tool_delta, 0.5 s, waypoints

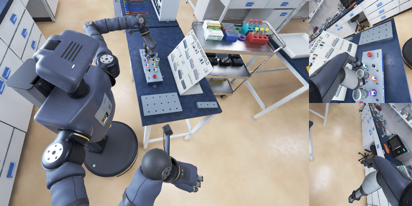R 144 554 38, 0 100 0, 98 0 -18, 96, tips 15 -12 123, 21 106 124, 4 106 125, -13 107 122, -28 104 102. L 22 698 813, 0 100 0, -69 0 72, 21, tips 14 -28 124, 24 -64 125, 6 -66 125, -10 -43 56, -22 -42 51. Base. Camera 1663, 8 86 51, 100 -9 0

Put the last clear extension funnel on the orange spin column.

R500500500 L509481457500500500515t501507500i500491500m500492500r500502507l500502506 B500500500
